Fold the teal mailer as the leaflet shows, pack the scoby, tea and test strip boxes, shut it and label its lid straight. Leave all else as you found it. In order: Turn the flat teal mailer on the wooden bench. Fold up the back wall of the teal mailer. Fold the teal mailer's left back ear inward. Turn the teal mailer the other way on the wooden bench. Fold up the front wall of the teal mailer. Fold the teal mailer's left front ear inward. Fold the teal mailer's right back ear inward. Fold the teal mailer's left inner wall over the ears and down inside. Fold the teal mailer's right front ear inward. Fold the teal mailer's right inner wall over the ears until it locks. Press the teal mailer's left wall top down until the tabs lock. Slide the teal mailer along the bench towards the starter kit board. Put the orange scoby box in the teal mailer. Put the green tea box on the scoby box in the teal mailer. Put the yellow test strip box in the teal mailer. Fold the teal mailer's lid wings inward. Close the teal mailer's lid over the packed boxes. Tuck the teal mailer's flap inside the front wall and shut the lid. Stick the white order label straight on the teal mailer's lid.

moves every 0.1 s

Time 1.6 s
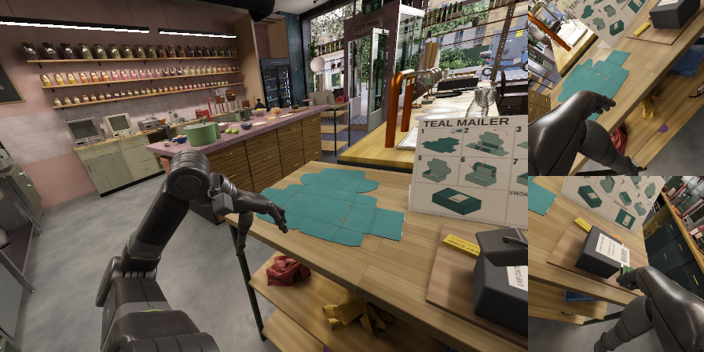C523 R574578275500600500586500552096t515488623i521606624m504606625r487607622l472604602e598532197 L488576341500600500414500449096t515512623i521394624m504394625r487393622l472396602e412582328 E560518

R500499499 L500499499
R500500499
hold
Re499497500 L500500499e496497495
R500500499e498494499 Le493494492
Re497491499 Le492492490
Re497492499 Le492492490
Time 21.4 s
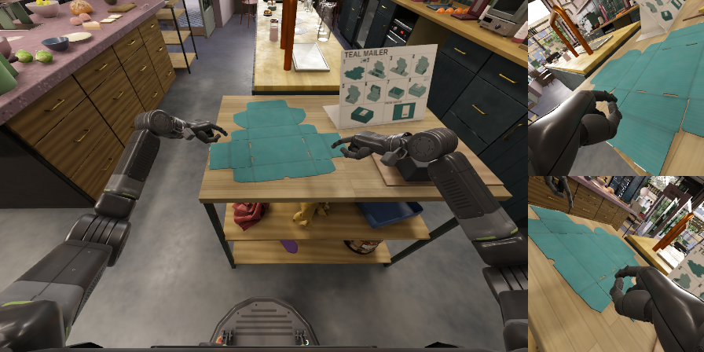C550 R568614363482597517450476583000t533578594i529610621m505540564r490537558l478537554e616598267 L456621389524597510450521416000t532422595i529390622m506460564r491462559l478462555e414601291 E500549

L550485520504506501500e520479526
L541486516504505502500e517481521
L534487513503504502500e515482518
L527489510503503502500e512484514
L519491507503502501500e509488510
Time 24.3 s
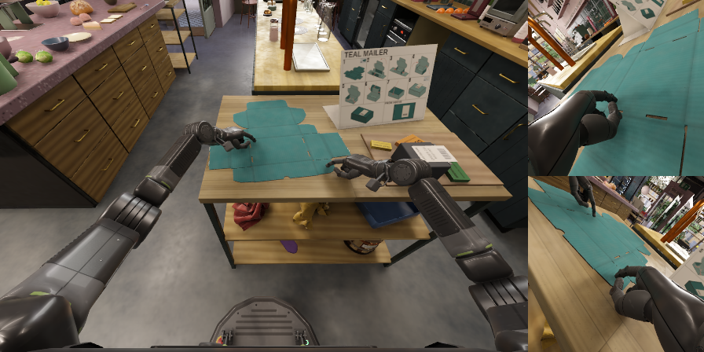C550 R569638363481597517450476583000t533578594i529610621m505540564r490537558l478537554e612605262 L478637398520597515441524423000t532422595i529390622m506460564r491462559l478462555e428597300 E500549

R499502499
hold
hold
Li500500499
hold
hold
R498498498
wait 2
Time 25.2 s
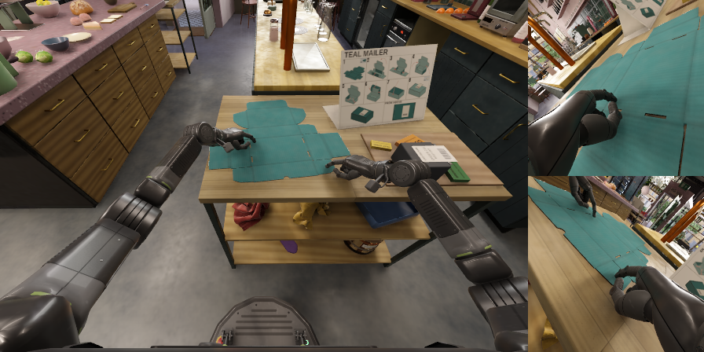C550 R568638363481597517450476583000t533578594i529610621m505540564r490537558l478537554e612605261 L478638398520597515441524423000t532422595i529390621m506460564r491462559l478462555e429597300 E500549

Li500500501
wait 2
R499500499 L499501499i500501500
R499502499 L499502499
L499502499i500499499
L499501499i500501500
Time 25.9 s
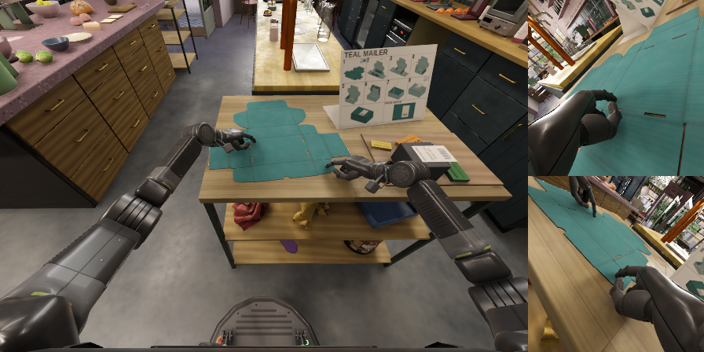C550 R568638363481597517450475583000t533578594i529611621m505540564r490537558l478537554e612605261 L478638399520597516441525423000t532422595i529388621m506460564r491462559l478462555e429597300 E500549

hold
Ri500498501 Li499502501
Li499503501
R499501499 L499501499
R499503499 L499503499
R499504499i499497501 L499504499i499503502
hold
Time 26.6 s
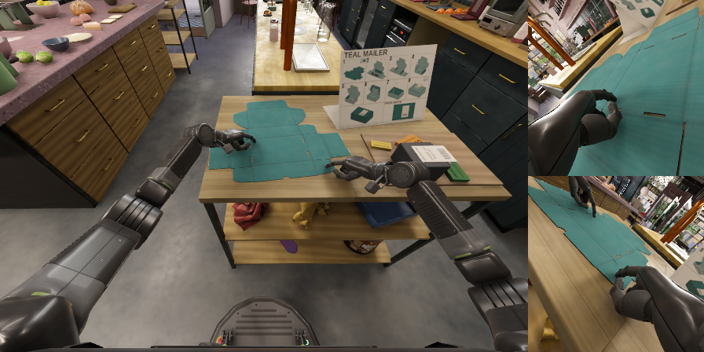C550 R569639363481596518451475583000t533578594i529612621m505540564r490537558l478537554e612605261 L478639399521596516441525423000t532422595i529388620m506460564r491462559l478462555e429597300 E500549

Li499505502
Li500504502
Ri500495502
Li500505502
R499503500 Li500503501
R499504500i500495502 L499504499
R500504500i499494502 L497504492i499504501
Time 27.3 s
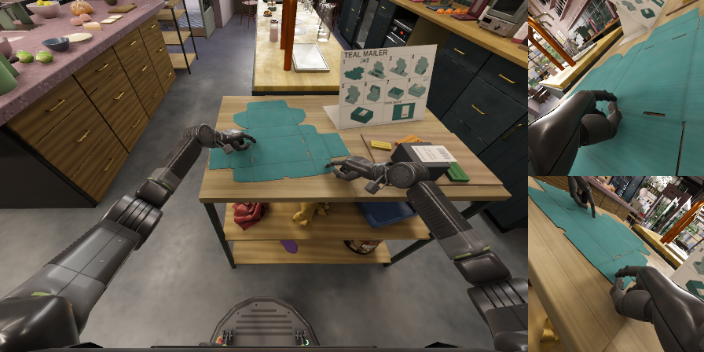C550 R569639364481596519451474583000t533578594i529611621m505540564r490537558l478537554e612606261 L478639399521596516442526423000t532422595i529388621m506460564r491462559l478462555e429598300 E500549

R501504500 L494504484
R502504500 L490504472i500507502
R502504500i499494503 L487503463i500509503
R501504501 L486503458i500510503
R500504502i498493503 L487503457
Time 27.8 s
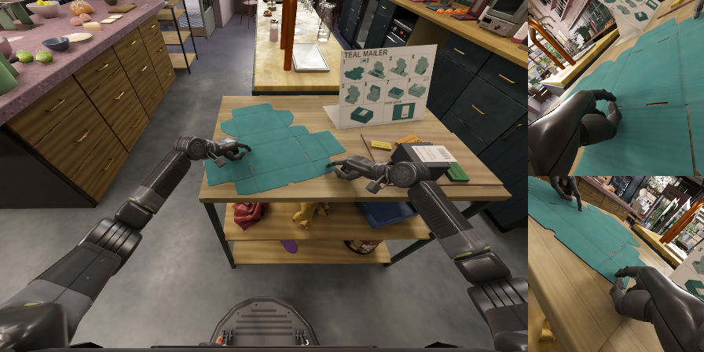C550 R570639364480596519451474583000t533578594i530612621m505540564r490537558l478537554e612605262 L473639384521596517442526423000t532422595i528388620m506460564r491462559l478462555e418605290 E500549

R498504503 L489503458
R496504503i498492502 L490504458i501509503
R495504503 L490504457i501509503
R493504503i498493502 L491504457
R491504504 L492504457i500510503e475502470
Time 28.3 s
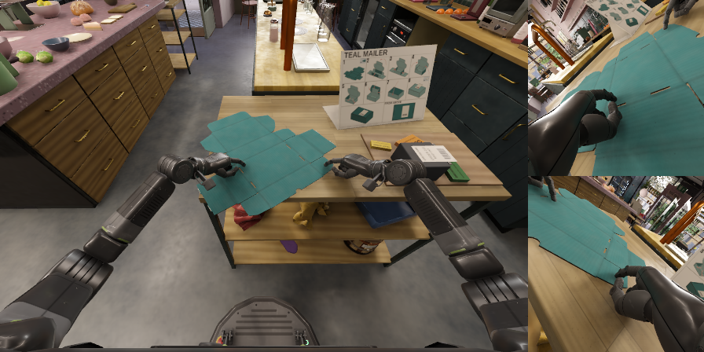C550 R567639366480596519451474583000t533578594i529610621m505540564r490537558l478537554e611606264 L469639364521596517442526423000t532422595i529389620m506460564r491462559l478462555e405611274 E500549

R490504504 L493504458i500510504e477501471
R488504504 L494504458
R487505503 L495504459i499510504
R488505502i499493503 L496504465
R490504502 L497504474i499511503
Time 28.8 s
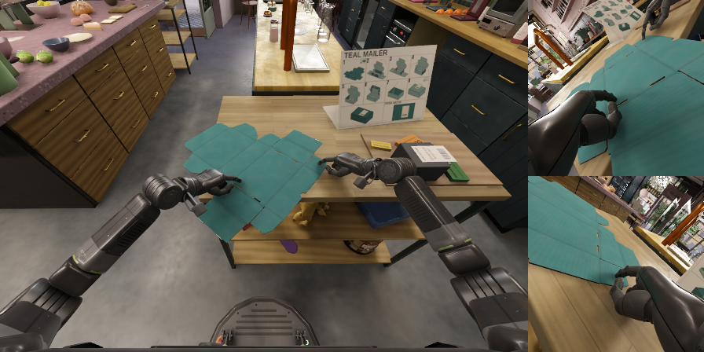C550 R562639368480596519451474583000t533578594i529610621m505540564r490537558l478537554e608607267 L467639346521596517442527423000t532422595i529389621m506460564r491462559l478462555e396611260 E500549

R494499501 L499498485
R497493500 L499491494
R500487500 L496482499499502502500
R499482500 L490476502500503501500i499506502
R489481497i500503499 L474481506501507501500i500495499
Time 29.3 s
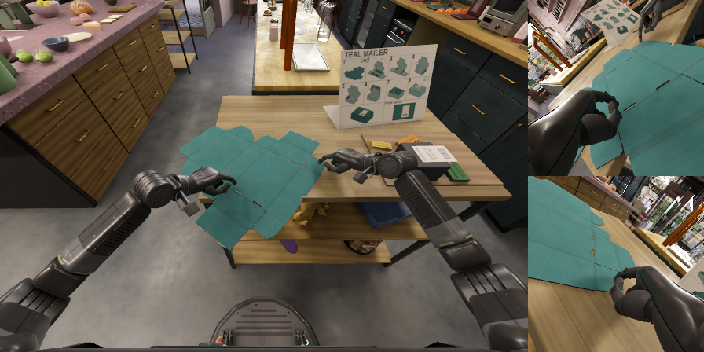C550 R561634368482597517450476583000t533578594i528603624m505540564r490537558l478537554e608606268 L464632344521597516439525425000t532422595i528400624m506460564r491462559l478462555e392608259 E500549

R478484493i501506498 L456490511502512501500i501491498
R468490490 L444496515503515501500i501492497
R462495489 L442497518503515500500e483478500
R460499488i500501499 L443498519504514500500e492488503
R461499488 L447499518506513499500
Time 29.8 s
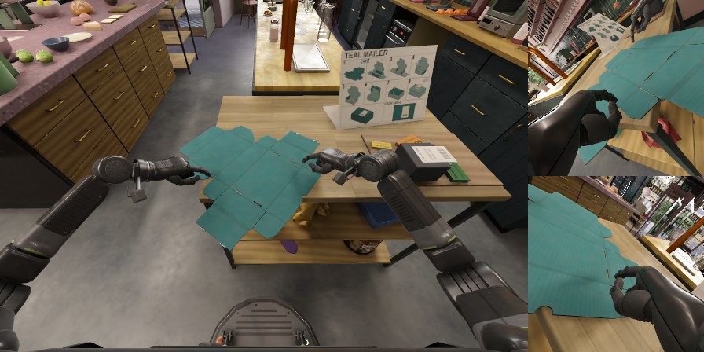C550 R544631363482597517450476583000t533578594i529609622m505540564r490537558l478537554e604609269 L438631352523596516423528442000t532422595i529390621m506460564r491462559l478462555e382597260 E500549

R461500488 L452504514510511498500
R460499488 L460509510515507496500
R461499487 L470514504518504494500
R461498487 L477515500519502493500
R462499487 L483515498519500493500
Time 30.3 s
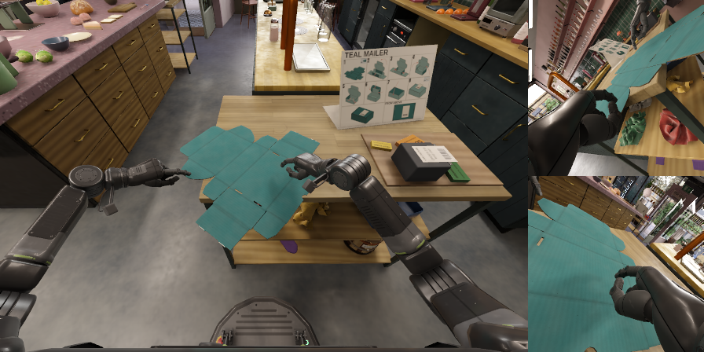C550 R525630357482597517450476583000t533578594i529610621m505540564r490537558l478537554e594615271 L421636356534586538422548460000t532422595i529390621m506460564r491462559l478462555e385602255 E500549

R463499488 L485516498519499493500
R469499490 L487516498519499493500
R476499492 L488513498518499494500
R488499496 L493508499512499496500
R496500498
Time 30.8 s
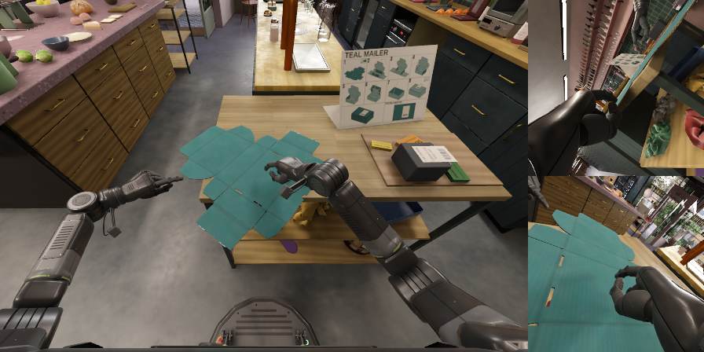C550 R513630353482597517450476583000t533578594i529610621m505540564r490537558l478537554e585618273 L416641356541569559429565473000t532422595i529390621m506460564r491462559l478462555e393612250 E500549

hold
hold
hold
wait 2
R502500500 L502499500
hold
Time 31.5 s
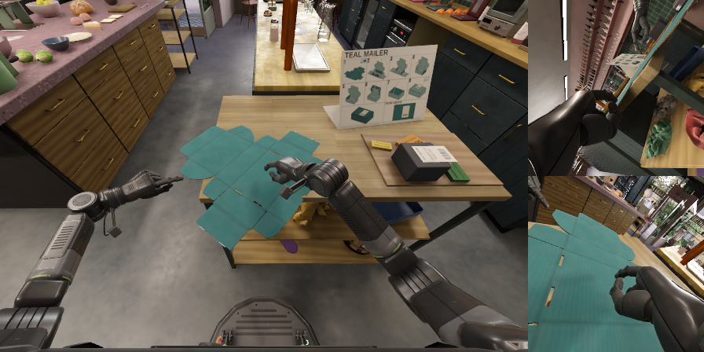C550 R513630353482597517450476583000t533578594i529610621m505540564r490537558l478537554e585618273 L416641356541569559429565473000t532422595i529390621m506460564r491462559l478462555e394612251 E500549

hold
hold
hold
R501507498 L503511499504498496500
R501514497 L504523498508496492500
R501520497 L507533497510494488500
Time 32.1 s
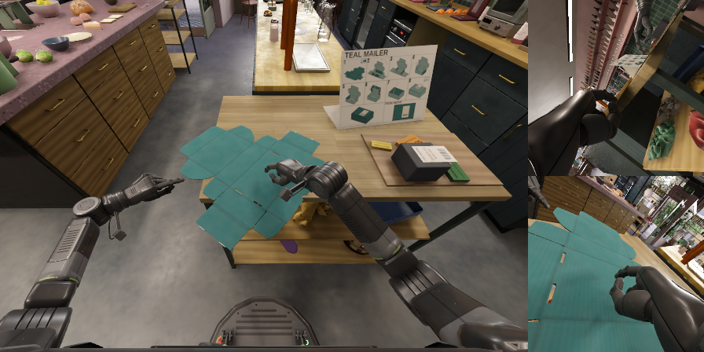C550 R513633353482597517450476583000t533578594i529610621m505540564r490537558l478537554e585619271 L417646356543564563433569475000t532422595i529390621m506460564r491462559l478462555e398616251 E500549

R501518497 L508531500511494488500
R501517496 L513523510508495492500
R502514496 L517512520505497496500
R503510497 L519503525
Ri500498501 L517499523e507495522
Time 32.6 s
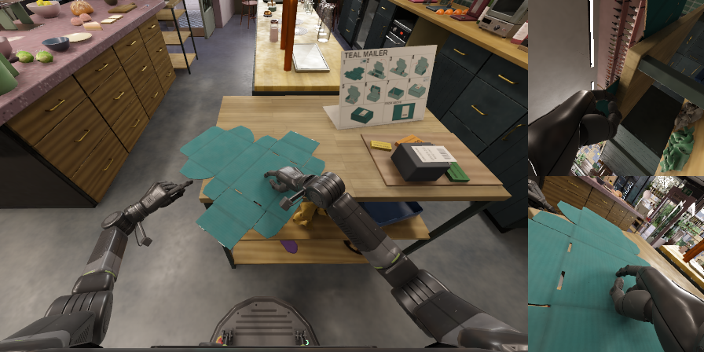C550 R513639352481596519451474583000t533578594i529614619m505540564r490537558l478537554e586621267 L423655363546550573444580480000t532422595i529390621m506460564r491462559l478462555e410621260 E500549

Ri500497502 L510489517500501499500e501495512
Ri499493503 L504479509501502497500e496496505
Ri499492504 L502472505503505494500
Ri499493503 L505470505504507492500
Ri499492504 L508469505502510491500i499500500
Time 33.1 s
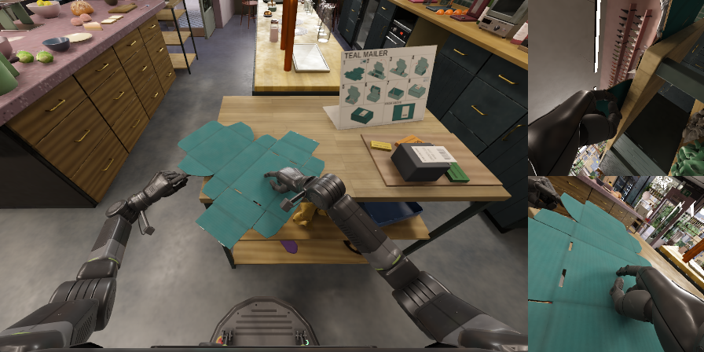C550 R513640352480596519451473583000t533578594i529616619m505540564r490537558l478537554e586621267 L426645368553545572448584486000t532422595i530391621m506460564r491462559l478462555e410618265 E500549

Ri499491504 L511469502498512491500
Ri499490504 L513468499494513493500i499499500
Ri499489505 L516470496492512494500
Ri499488505 L518471493491511496500i499497499
Ri499487505 L522473491490509497500i499495498
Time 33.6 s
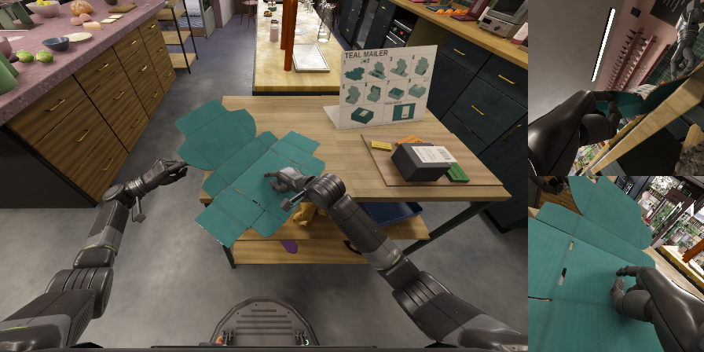C550 R513640352480596519451473583000t533578594i529616619m505540564r490537558l478537554e586621267 L434631367571543556456589488000t532422595i528395623m506460564r491462559l478462555e408615269 E500549

Ri499486505 L525475489490506500500i500494498e488502484
Ri499486505 L528479487490503502500e487503479
Ri499486505 L530483486489501504500i501494498
Ri499485505 L531487487489500505500i502494498
Ri500485504 L532492488489501506500i502494498
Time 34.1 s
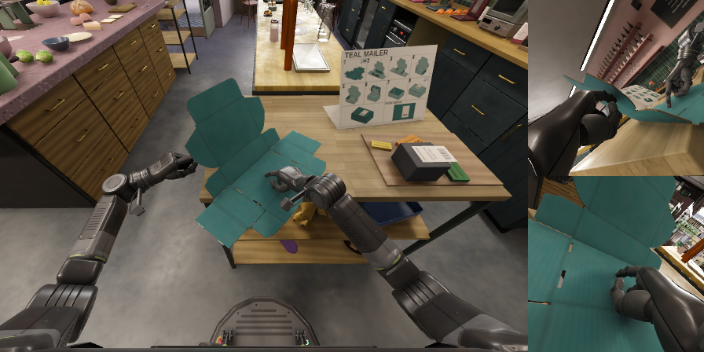C550 R513639352480596520451473583000t533578594i528612621m505540564r490537558l478537554e586621267 L447622360572555543452584474000t532422595i527390621m506460564r491462559l478462555e402616260 E500549

Ri500485504 L533496489489501506500
Ri500485504 L532501490489501507500i503497499
L531505491489501507500
Ri501487503 L529511491488502508500i501502501
L525513489488503508500
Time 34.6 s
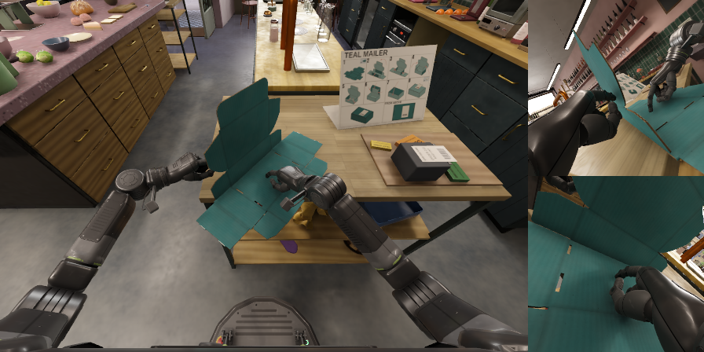C550 R513639352480596520451472583000t533578594i528608622m505540564r490537558l478537554e586621267 L461623355566569530443572460000t532422595i529385620m506460564r491462559l478462555e398613259 E500549

L521516486487503509500i502503501e489488506
Ri500487503 L519516485486503509500i502504501e488486507
L516515485485503510500
R500509498 L514511487485502510500i501505501
Ri501488503 L508506492490501507500
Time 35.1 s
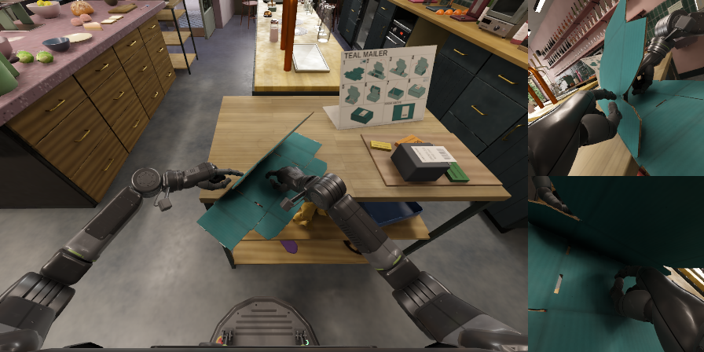C550 R513639352480596520451472583000t533578594i528607622m505540564r490537558l478537554e586621267 L470631347556582509432552448000t532422595i531384619m506460564r491462559l478462555e393607263 E500549

Li499505502
Ri501489503 L500502500
Li499504502
Li499506502
Ri500490504 L499500502499500501500i498506503
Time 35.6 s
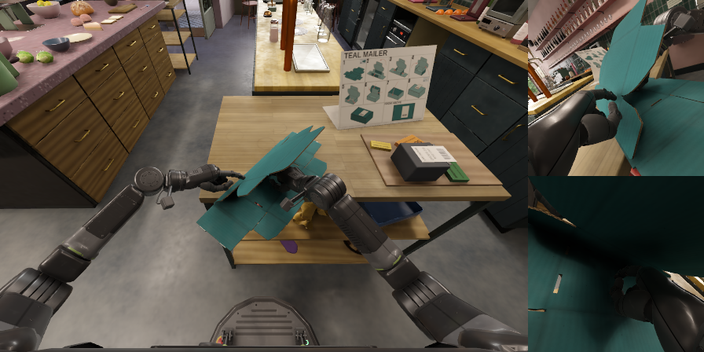C550 R513639352479596520451472583000t533578594i529607622m505540564r490537558l478537554e586621267 L470632346554584505431548446000t532422595i530387620m506460564r491462559l478462555e392606264 E500549

L493497505498499502500i498507503
Ri499491503 L486493509496499504500i498507503
Ri499493503 L482492511494499505500i499507502
L482493511493499505500
Ri499493502 L485496509493499505500
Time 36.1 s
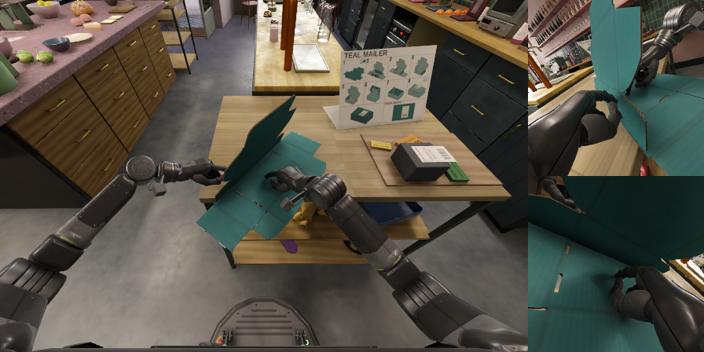C550 R513639352479596520451472583000t533578594i529609622m505540564r490537558l478537554e586621267 L463629349549587499429539441000t532422595i528394622m506460564r491462559l478462555e390602267 E500549

Ri499493502 L487498508493499504500i501501501
L488501507494499503500i501500500
L489502507496499502500i501500500
L491502506497499502500i501499500
L492503505
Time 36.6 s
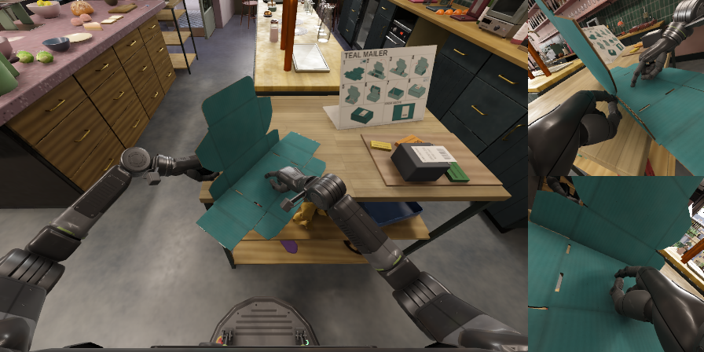C550 R513639352479596520451472583000t533578594i529610622m505540564r490537558l478537554e586621267 L457630352545589493429531437000t532422595i528394623m506460564r491462559l478462555e390599271 E500549

L492504504499499500500i501497499
L492505504500499500500
Ri499492502 L492505504501498500500i501497499
L493505504i500498499
L495504503
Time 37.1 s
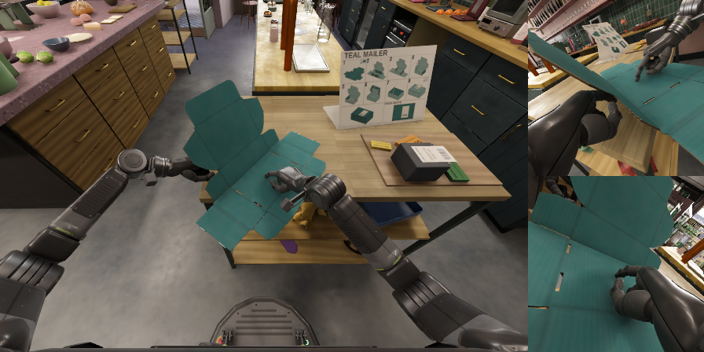C550 R513639352479596520451472583000t533578594i529610621m505540564r490537558l478537554e586621267 L453632354545589494430531435000t532422595i529390621m506460564r491462559l478462555e389600270 E500549

hold
Ri498492503
Ri498491503 L501499500
hold
L496499494499498500500
L488499484497496501500
L480499473495494502500
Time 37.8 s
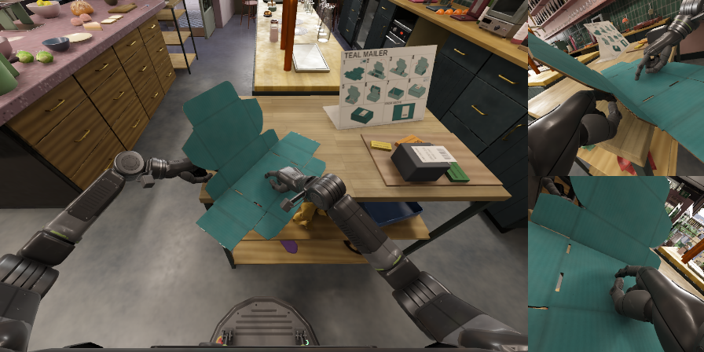C550 R513639352479596520451472582000t533578594i529610621m505540564r490537558l478537554e586621267 L451632351545589494432530433000t532422595i529390621m506460564r491462559l478462555e387599267 E500549

Ri499491504 L475499467494493502500
L482496466495491503500e471477466
L498490470497489505500
Ri499492503 L515485475499488506500
L526483480501487507500
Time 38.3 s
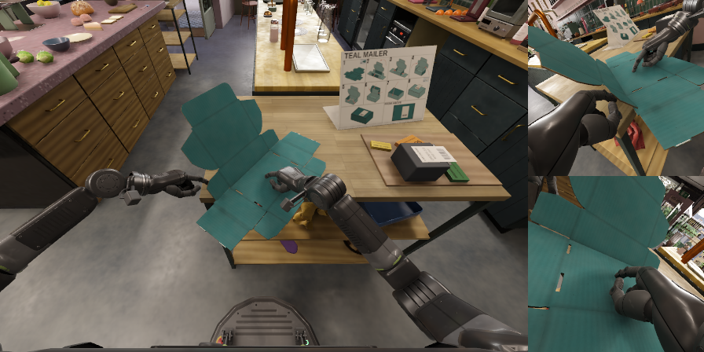C550 R513639352480596520451472583000t533578594i529610622m505540564r490537558l478537554e586621267 L446629336540592495442521421000t532422595i528390621m506460564r491462559l478462555e375588253 E500549

L531484483501486508500
Ri499493502 L534484488501484509500i501500500
L535485494501483510500
Ri499492502 L535487502502483510500
Ri499490503 L534489509501483511500
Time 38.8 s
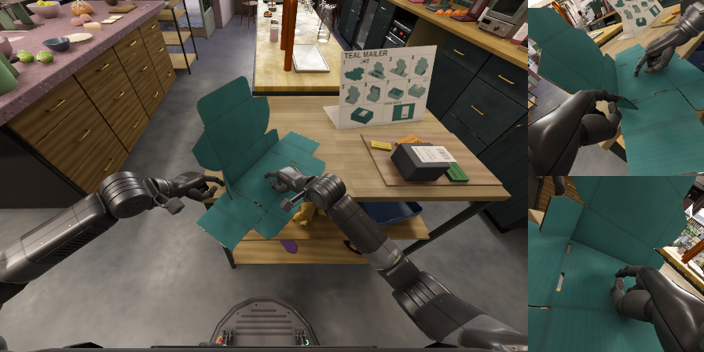C550 R513639352480596520451472583000t533578594i529611621m505540564r490537558l478537554e586621267 L461622331525597506462515409000t532422595i528392622m506460564r491462559l478462555e379594258 E500549

L532491515500484513500
Ri499489503 L527493520498486514500i502498499
L522497523498488513500i502497499
Ri499489504 L515499519498491510500
L508500510499495506500
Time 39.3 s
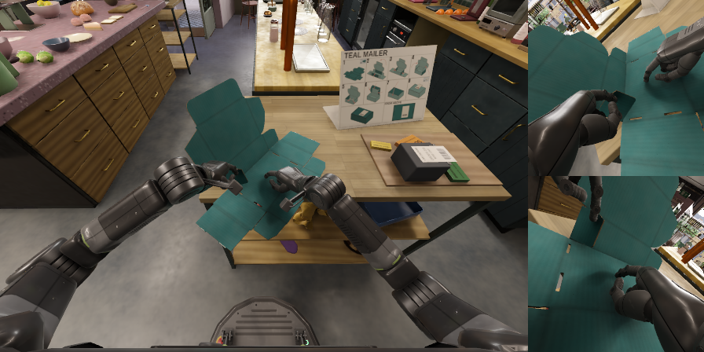C550 R513639352480596520451472583000t533578594i529611621m505540564r490537558l478537554e585621267 L472619339503600508481508402000t532422595i530390621m506460564r491462559l478462555e400604278 E500549

Ri498489504 L500499499499498503500i500498500
L493499489499498502500
L488498481498497503500
L486498475498496504500i499500500
R501503499 L487501477500497503500i499501500
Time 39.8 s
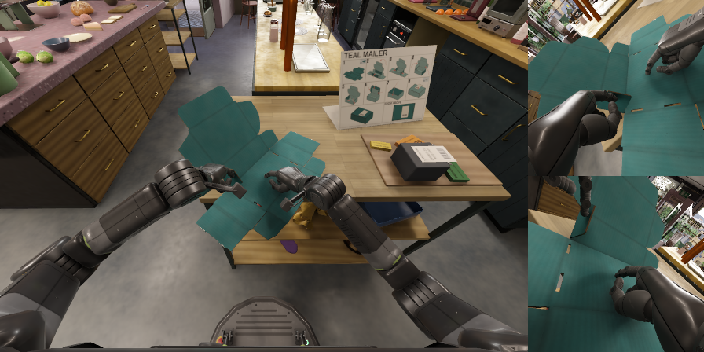C550 R513639352479596520451472583000t533578594i529611621m505540564r490537558l478537554e586621267 L469619333498600506486506401000t532422595i530389621m506460564r491462559l478462555e400604278 E500549

R501495499i498488504 L490508482503499499500i499500499
R502486501 L493513488506501496500i500501500
R503477504 L494515490508501495500
R509477514i500498500 L495516491508501495500
R517486528i501507498 L495517491508501495500
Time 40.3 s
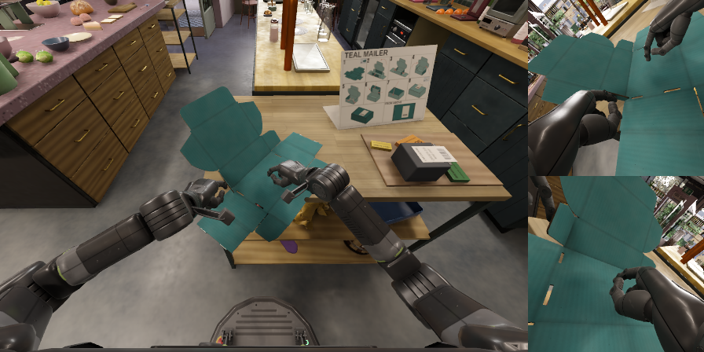C550 R514632353481597518450475583000t533578594i527599625m505540564r490537558l478537554e586619271 L465625326503599516487516402000t532422595i529390621m506460564r491462559l478462555e391605264 E500549

R525496539i501509497 L496517492507501495500
R527500543i501508497 L496516493506501496500
R527500544 L497514496505501497500
R527500544 L498513497503501498500
R526501541 L499512498502501498500
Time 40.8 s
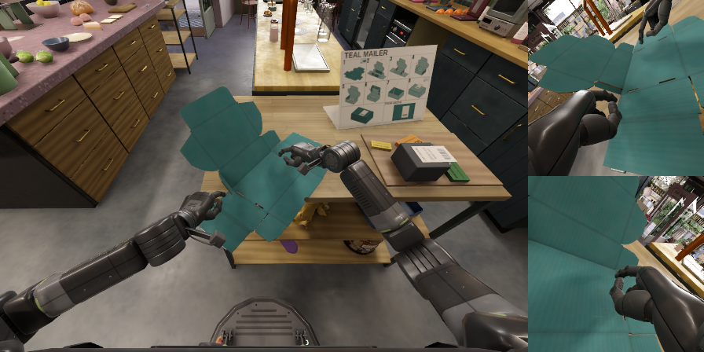C550 R526632374482597517450476583000t533578594i529610621m505540564r490537558l478537554e588611282 L463632324509596525486526404000t532422595i529390621m506460564r491462559l478462555e386605252 E500549

R524503537 L499512498
R518507528 L498511498501500499500
R511511518 L498511499
R505514508 L499510500501500500500
R502516503 L500510500
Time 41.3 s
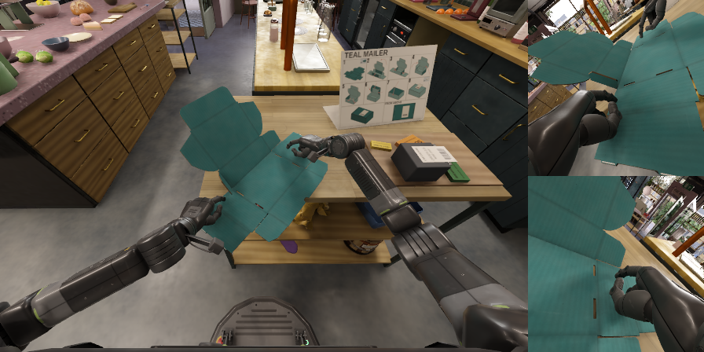C550 R534636386482597517450476583000t533578594i529610621m505540564r490537558l478537554e586606288 L463638323511596526486528405000t532422595i529390621m506460564r491462559l478462555e385605248 E500549

R504513498 L497507503
R508507493 L492504509
R515503485 L485503518i499502501
R519502478i500498501 L480502527i499503501e491486512
R521502472i501497502 L479502534i498504501
